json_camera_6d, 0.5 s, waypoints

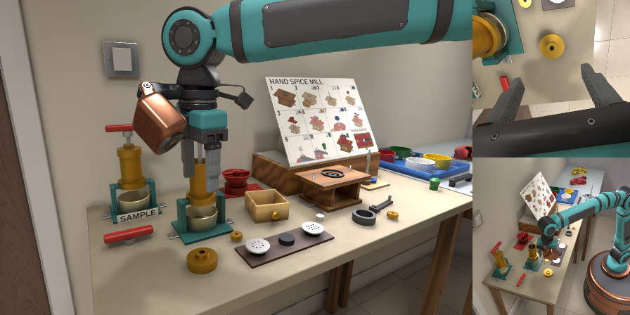R -64 35 489, -1 96 27, 58 23 -78, 76. Camera 344, 1 -96 -27
{"arm": {"position": [-0.064, 0.035, 0.489], "rotation": [0.817, -0.149, 0.557, 0.577, 0.228, -0.785], "gripper": 0.076}}

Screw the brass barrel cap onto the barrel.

{"arm": {"position": [-0.066, 0.146, 0.519], "rotation": [0.488, -0.234, 0.841, 0.873, 0.138, -0.468], "gripper": 0.076}}
